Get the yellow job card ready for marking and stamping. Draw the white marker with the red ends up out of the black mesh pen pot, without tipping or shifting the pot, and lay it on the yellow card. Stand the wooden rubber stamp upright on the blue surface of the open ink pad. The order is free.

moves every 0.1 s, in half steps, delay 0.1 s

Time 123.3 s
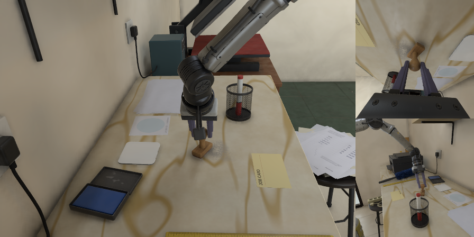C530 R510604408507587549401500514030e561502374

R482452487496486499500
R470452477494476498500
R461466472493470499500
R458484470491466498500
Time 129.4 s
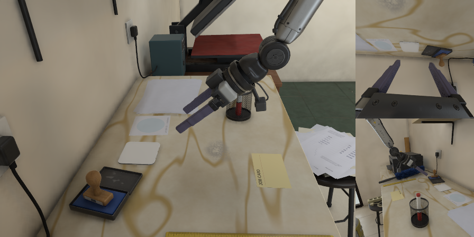C530 R501584399423562516479499402080e585481382

R574494570506520518500
R574494573507522519500
R574494573507522519500
R573494575509522518500
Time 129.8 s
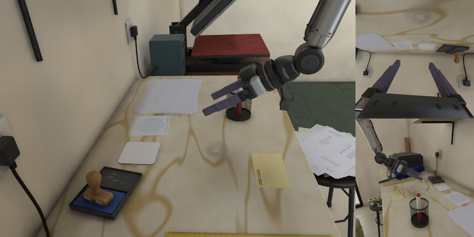C530 R518583415419549531464500407080e590483389

R572494576510524519500
R572492576510524519500
R572492576511526517500
R567492575513526516500
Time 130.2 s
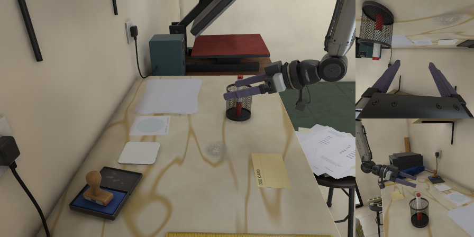C530 R535581432420535549448500415080e594488397

R558494565510522513500
R547496553508516512500
R533498538506512508500
R522498527505510504500
